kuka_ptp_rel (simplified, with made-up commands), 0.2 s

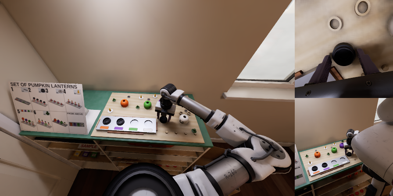R joints 82 88 -88 122 -91 93 -115, 623 -148 913, 0 -1 -100, -41 -91 1, 58. Torso joints 652. Base. Camera 253 -8 1449, 73 -7 -68, -9 -100 0

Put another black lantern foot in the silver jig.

GRIP(41.4)
